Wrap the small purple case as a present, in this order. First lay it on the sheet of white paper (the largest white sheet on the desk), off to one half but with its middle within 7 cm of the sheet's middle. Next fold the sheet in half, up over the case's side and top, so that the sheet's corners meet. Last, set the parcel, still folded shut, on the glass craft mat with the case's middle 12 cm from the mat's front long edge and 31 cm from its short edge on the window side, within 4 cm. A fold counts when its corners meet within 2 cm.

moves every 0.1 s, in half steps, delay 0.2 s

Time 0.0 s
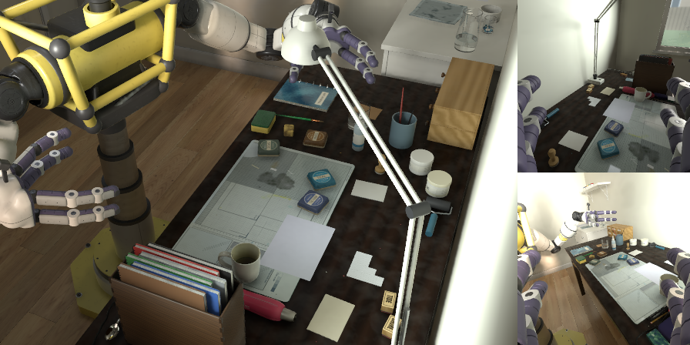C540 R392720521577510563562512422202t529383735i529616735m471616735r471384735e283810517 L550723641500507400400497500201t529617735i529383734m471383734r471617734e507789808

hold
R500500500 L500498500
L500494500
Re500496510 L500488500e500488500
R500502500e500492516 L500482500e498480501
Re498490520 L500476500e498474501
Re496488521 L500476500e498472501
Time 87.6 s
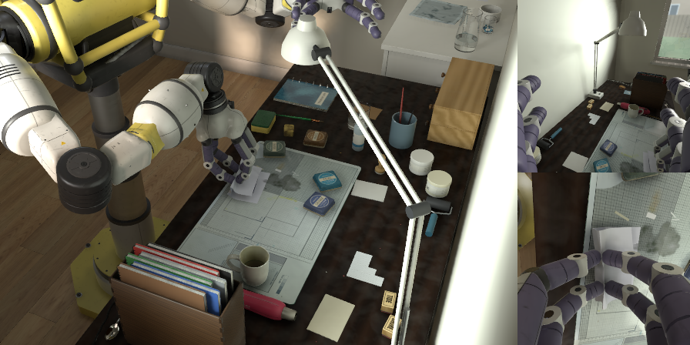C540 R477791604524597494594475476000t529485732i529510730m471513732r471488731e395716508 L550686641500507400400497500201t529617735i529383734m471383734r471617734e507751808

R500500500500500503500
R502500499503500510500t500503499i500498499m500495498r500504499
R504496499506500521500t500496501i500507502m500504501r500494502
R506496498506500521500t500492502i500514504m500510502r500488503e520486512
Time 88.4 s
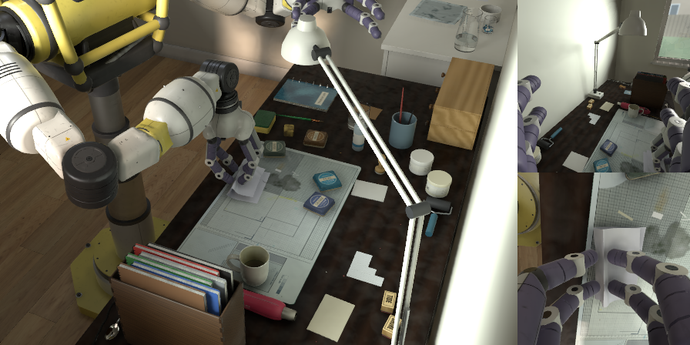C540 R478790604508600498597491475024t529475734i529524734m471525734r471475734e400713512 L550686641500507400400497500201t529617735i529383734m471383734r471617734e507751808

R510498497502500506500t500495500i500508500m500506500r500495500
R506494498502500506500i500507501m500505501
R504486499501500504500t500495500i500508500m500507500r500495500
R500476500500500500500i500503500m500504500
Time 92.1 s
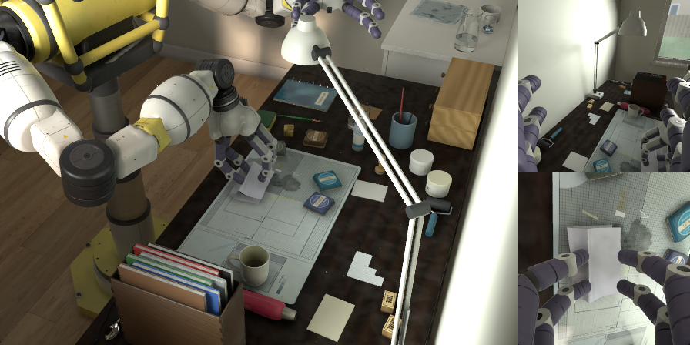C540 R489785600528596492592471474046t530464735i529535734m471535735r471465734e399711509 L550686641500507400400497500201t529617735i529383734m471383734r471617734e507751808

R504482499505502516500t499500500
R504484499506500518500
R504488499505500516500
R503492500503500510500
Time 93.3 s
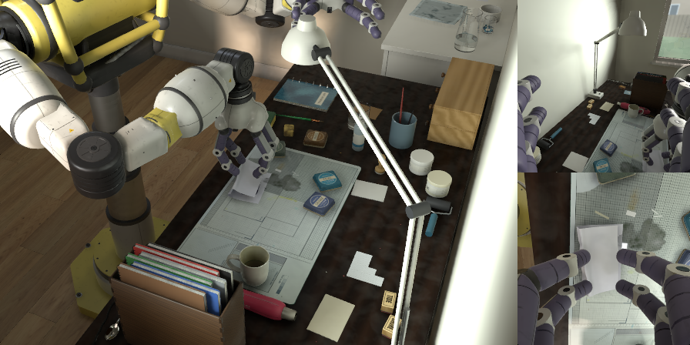C540 R484781602507600498595493471040t529467734i529533734m471533734r471467734e403709513 L550686641500507400400497500201t529617735i529383734m471383734r471617734e507751808

R464510513505500519500m500496500e505506506
R475516510504500515500t500501500i500499500m500498500r500501500e505504506
R487520505502500509500t500503500i500496499m500496499r500504499
R497522500t500501500i500498500m500498500r500503500
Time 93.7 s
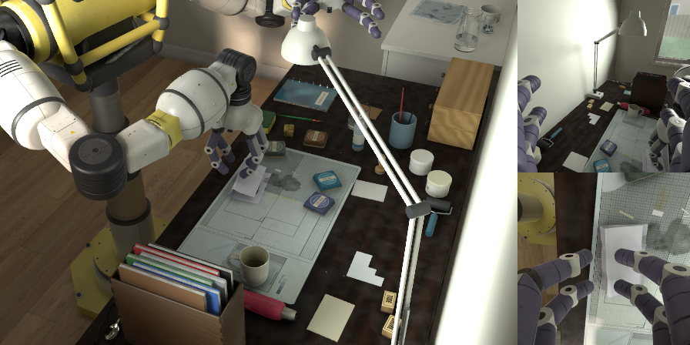C540 R476783604495600501596505471034t529471734i529530735m471530734r471470735e403711514 L550686641500507400400497500201t529617735i529383734m471383734r471617734e507751808

R502522499t500502499i500496499m500497499r500504499
R504518499t500499501i500501501m500501501r500499501
R506514498t500499501
R508510497499500496500
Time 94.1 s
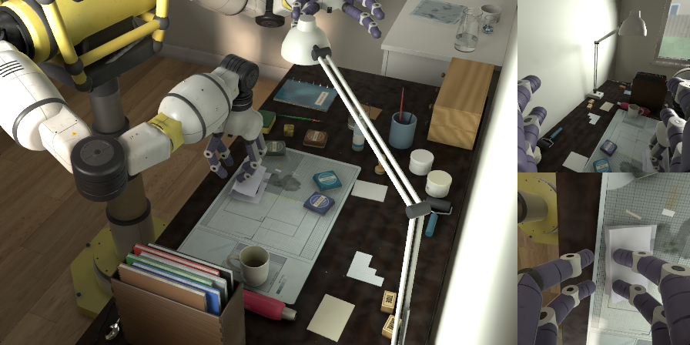C540 R476788604493600502595507471031t529472735i529528734m471528734r471472734e403713515 L550686641500507400400497500201t529617735i529383734m471383734r471617734e507751808

R509506495499500493500r500499500
R508504497498500491500
R508504497497500490500
R509504498497500490500
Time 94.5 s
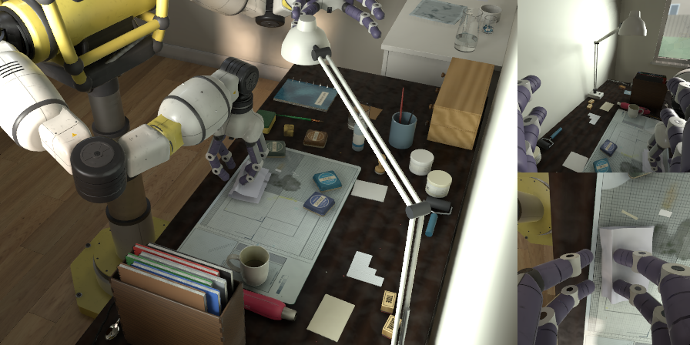C540 R477789603497600501596503471032t529471735i529528735m471528735r471471735e403713514 L550686641500507400400497500201t529617735i529383734m471383734r471617734e507751808

R509502498497500490500i500501500m500501500
R504502499
hold
Rm500501500
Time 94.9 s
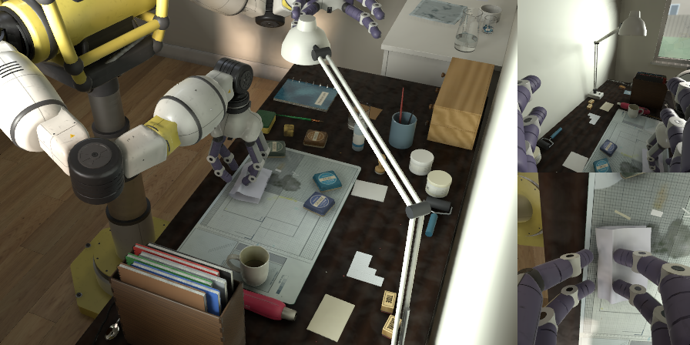C540 R479789603504600499596496471032t529471735i529529734m471528734r471471735e402713513 L550686641500507400400497500201t529617735i529383734m471383734r471617734e507751808

Ri500501500
R500502500499500498500t500502500i500499500m500499500r500501500
R499504498497500490500t500503499i500497499m500497499r500503499
R497506500494500479500t500501500i500500501m500499500r500501500
R496508501492500473500i500499500m500499500r500501500
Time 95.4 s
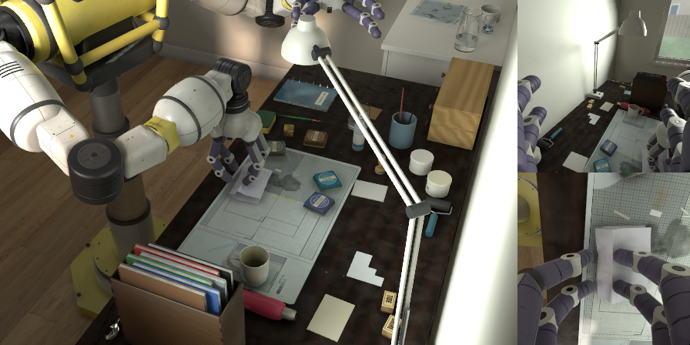C540 R479790603506600498596494471029t529473735i529528734m471528734r471472734e401713512 L550686641500507400400497500201t529617735i529383734m471383734r471617734e507751808

R496508501491500472500i500500501
R498510501492500473500
R497510500492500473500
R496510501492500473500
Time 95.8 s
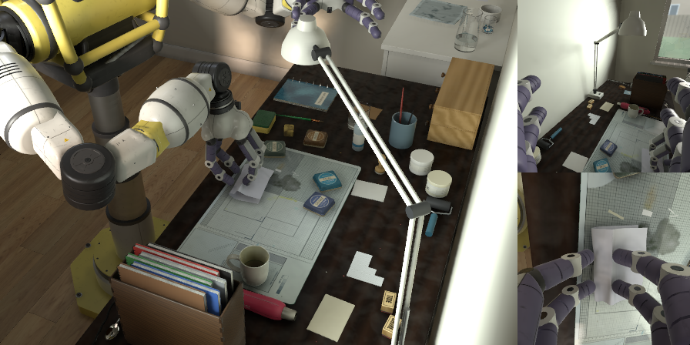C540 R480791603528596491591471472028t529473735i529526735m471527734r471473734e397715509 L550686641500507400400497500201t529617735i529383734m471383734r471617734e507751808

R492512503492500473500e485510491
R492510503493500478500
R493508501494500482500
R496504501497500490500
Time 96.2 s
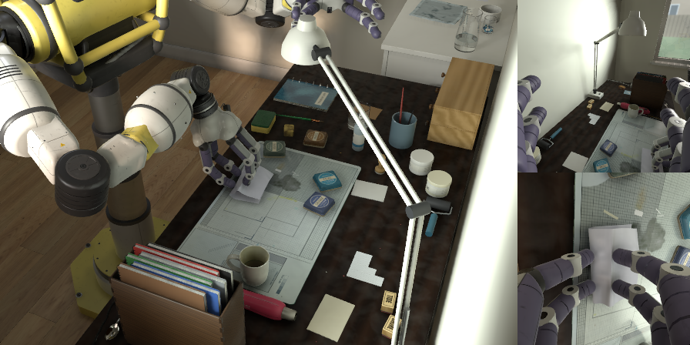C540 R479793603545588486584453474029t529473735i529527735m471527734r471473734e393717507 L550686641500507400400497500201t529617735i529383734m471383734r471617734e507751808

hold
hold
hold
R500500500501500507500t501501499i500499499
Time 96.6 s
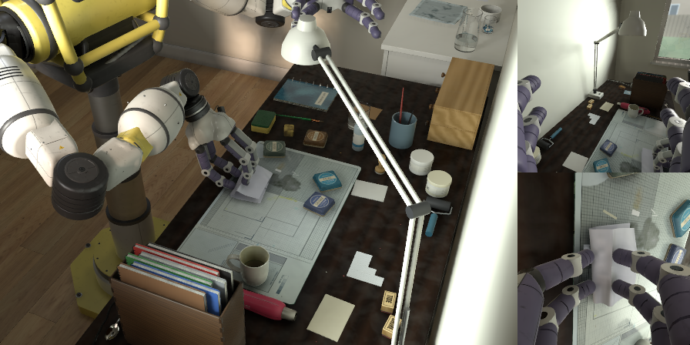C540 R479793603548587486583450474029t529473735i529527735m471527734r471473734e392719507 L550686641500507400400497500201t529617735i529383734m471383734r471617734e507751808

R497496500504500515500t500504499i500495498m500496499r500504499
R498490501507500525500
R498490501509500528500m500497499
R498496501504500512500i500497500m500498500
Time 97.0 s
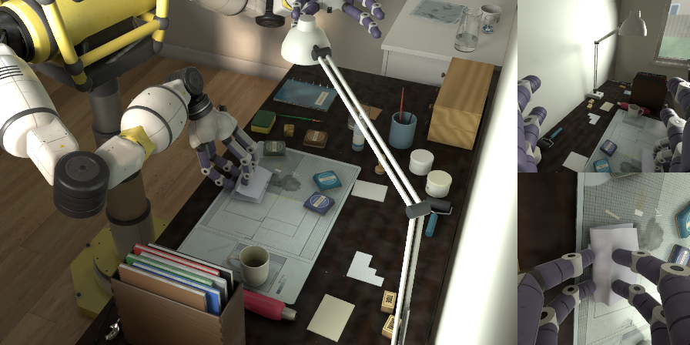C540 R478792603540591488587458473023t529476734i529524734m471524734r471475734e394717507 L550686641500507400400497500201t529617735i529383734m471383734r471617734e507751808

R497504500497500490500t500501500i500498500r500502500
R497508500493500478500t500498501i500503501m500502501r500498501e489510496
R498510501493500475500t500499501i500502501m500501501r500499501e489510496
R498508501492500476500i500503502
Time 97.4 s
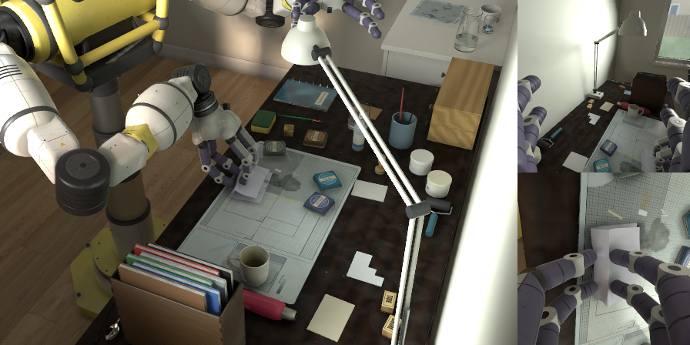C540 R478792603540591487587458473020t529477734i529522733m471523734r471477734e394717507 L549686641500507400400497500201t529617735i529383734m471383734r471617734e507751808

R496508501493500478500i500501501
hold
hold
Ri500499499
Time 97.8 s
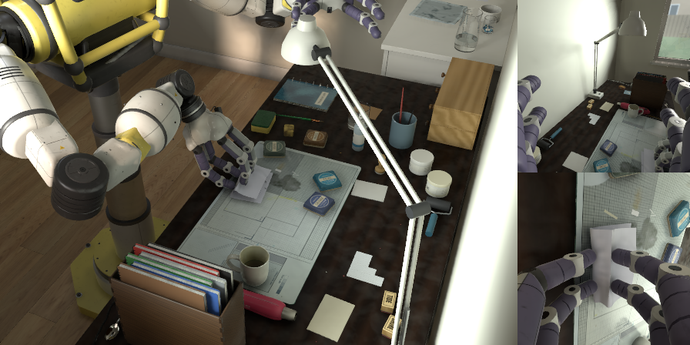C540 R478793603553583484579444475024t529476735i529525735m471524735r471476734e392720507 L550686641500507400400497500201t529617735i529383734m471383734r471617734e507751808

R501500502500500500500t501499500
Ri500499500
R500502500
R500500500t500499500i500501500m500501500r500499500
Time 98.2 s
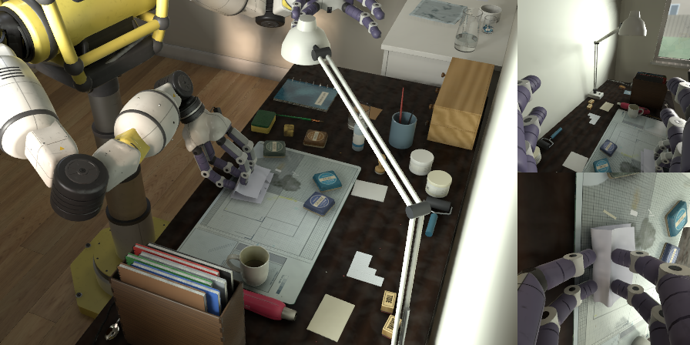C540 R478793603553583484579444475023t530475735i529524735m471524735r471476734e392720507 L550686641500507400400497500201t529617735i529383734m471383734r471617734e507751808

R500496500501498504500
R501490502502496509500t499496500i500504500m500504500r500496500
R504484499505496519500
R506478498508498527500t500497500i500503500m500503500r500497500
R508472497510500533500t500496500i500504500m500504500r500496500
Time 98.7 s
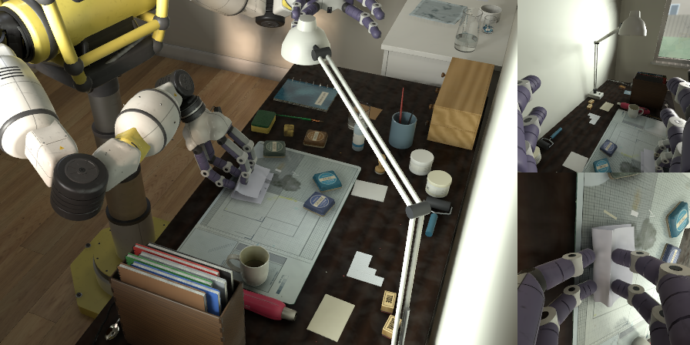C540 R478792604550585485582448476028t529473735i529527735m471527735r471474734e393718506 L550686641500507400400497500201t529617735i529383734m471383734r471617734e507751808

R509470498511500537500
R513466497510500535500t500496500i500505500m500505500r500495500e530462512
R515468496509500531500
R512472496507502522500t500498500i500503500m500503500r500497500
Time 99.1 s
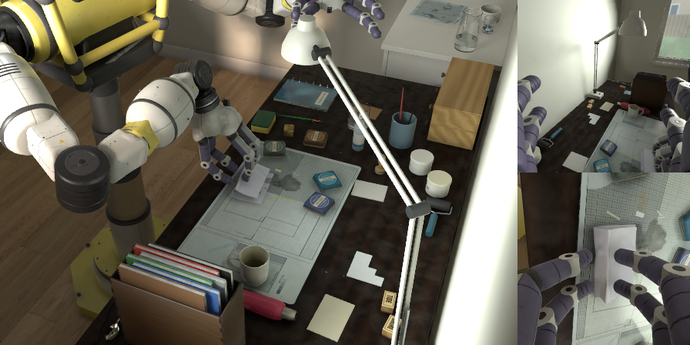C540 R479786603526596492593473474038t529468735i529531735m471531735r471469735e397711508 L550686641500507400400497500201t529617735i529383734m471383734r471617734e507751808

R512476496505502513500
R508486497502500506500
hold
hold
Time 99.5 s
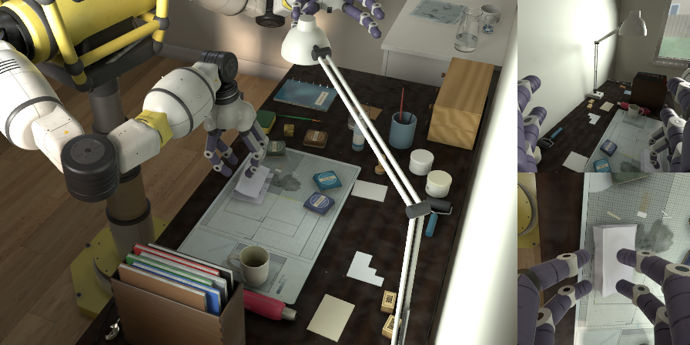C540 R480781603514599497595486473042t529466735i529534735m471534735r471466735e401707510 L550686641500507400400497500201t529617735i529383734m471383734r471617734e507751808

hold
R510500497499502496500
R522500493497504492500
R527504492497504490500
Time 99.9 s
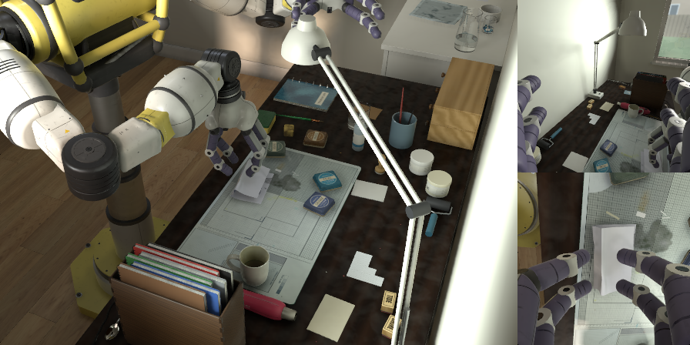C540 R481781603515599496595485473043t529466735i529534735m471534735r471466735e401707510 L550686641500507400400497500201t529617735i529383734m471383734r471617734e507751808

R524508492496502488500
R518512494497500490500
R512514496498500491500
R512514496
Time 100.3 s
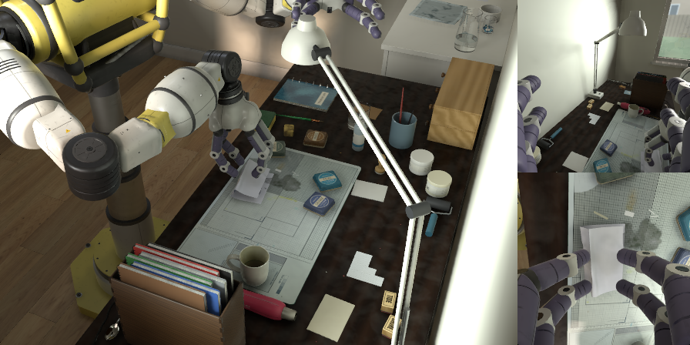C540 R486782601520598493593478471043t529466735i529534735m471534735r471466735e401708510 L550686641500507400400497500201t529617735i529383734m471383734r471617734e507751808

R513512495
R516510495
R516510495
R515508496
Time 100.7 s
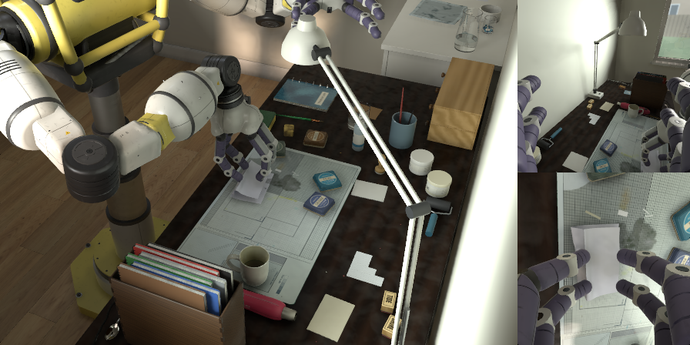C540 R489785600523597493593476471043t529466735i529534735m471534735r471466735e400709511 L550686641500507400400497500201t529617735i529383734m471383734r471617734e507751808

R512508496
R510506497
R508504497
hold
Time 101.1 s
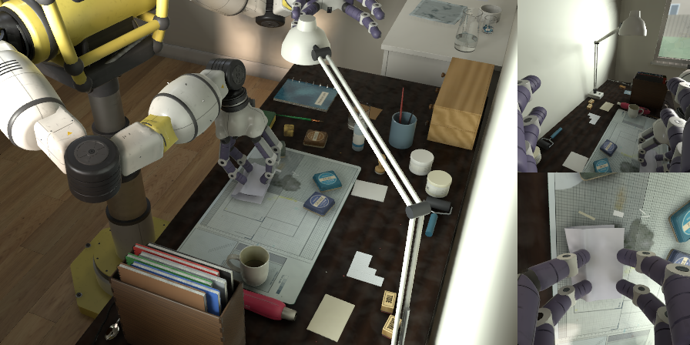C540 R491787599523597493593476471043t529466735i529534735m471534735r471466734e401710511 L550686641500507400400497500201t529617735i529383734m471383734r471617734e507751808

hold
hold
R500496500
R500492500
R500486500501500502500
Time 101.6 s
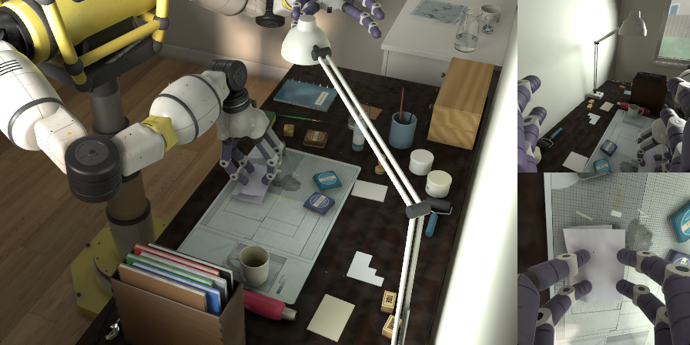C540 R492787599523597493593476471043t529466735i529534735m471534735r471466734e401710511 L550686641500507400400497500201t529617735i529383734m471383734r471617734e507751808

R500484500501500504500
R502482499502500509500e511480504
R503484500503500513500
R502484499504500515500
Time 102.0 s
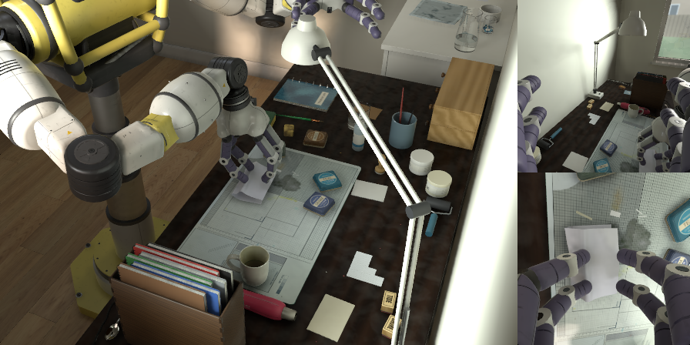C540 R492784599521597494593478471043t529466735i529534735m471534735r471466734e402708512 L550686641500507400400497500201t529617735i529383734m471383734r471617734e507751808

R502488499504500512500
R502492499503500508500
R501498502
hold
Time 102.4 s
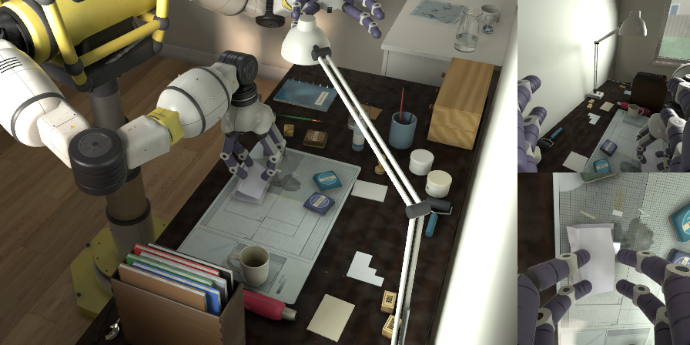C540 R492781599512599497595488471043t529466735i529534735m471534735r471466734e404706513 L550686641500507400400497500201t529617735i529383734m471383734r471617734e507751808

hold
R500500497505514496500t500505500i500495500m500495500r500505500
R501500494511526494500
R501500492515532493500t500505500i500495500m500495500r500505500
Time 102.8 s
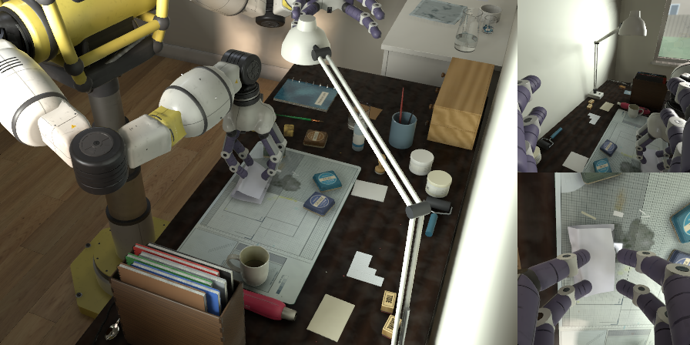C540 R492781599512599497594488468041t529467735i529533735m471533735r471467735e404707513 L550686641500507400400497500201t529617735i529383734m471383734r471617734e507751808

R501500492517532492500t500505500i500495500m500495500r500505500
R501500492517534492500i500495500m500495500r500505500
R499502493515534493500t500502499i500497499m500497499r500503499
R498502491515532493500t500502499i500497499m500497499r500503499
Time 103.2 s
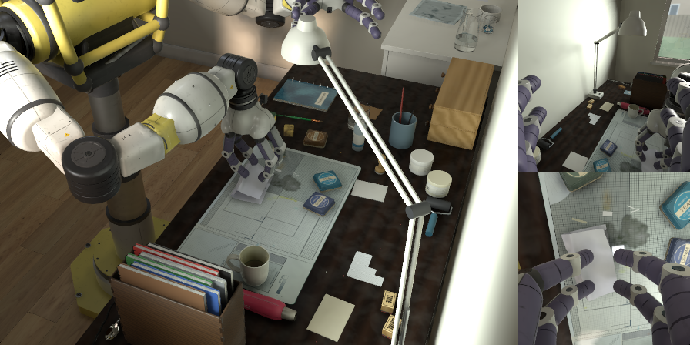C540 R493781598517598505583488445027t529474735i529527735m471527735r471473735e398712509 L550686641500507400400497500201t529617735i529383734m471383734r471617734e507751808

R499502493515530493500e467520480
R500502490515532493500i500498500m500498500
R498500491514532492500t500501500r500501500
R495502491515532493500
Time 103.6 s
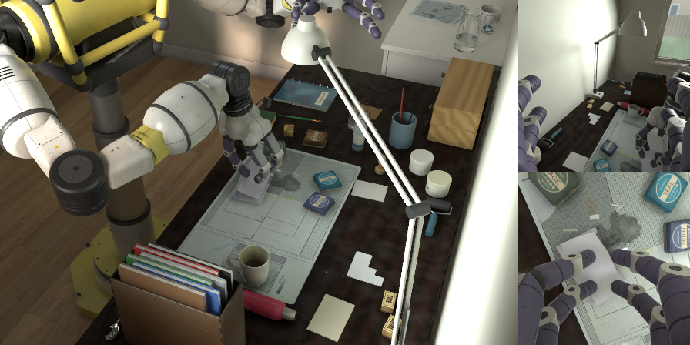C540 R493781596524597510567491426023t529476734i529524734m471524734r471476734e391717505 L550686641500507400400497500201t529617735i529383734m471383734r471617734e507751808

R495502491515534493500
R497502490515532493500t500499501i500501501m500501501r500499501
R497506492514530492500
R497512492511520494500
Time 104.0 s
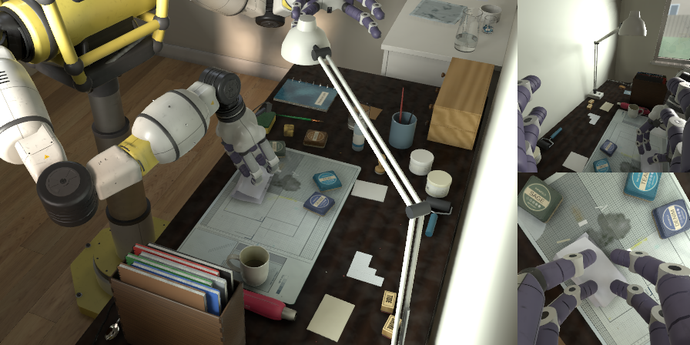C540 R493781595531594514547497412022t529476734i529523734m471523734r471476734e384724502 L550686641500507400400497500201t529617735i529383734m471383734r471617734e507751808

R499522496
R502528499504500502500
R502528499507498505500
R502518493516498508500
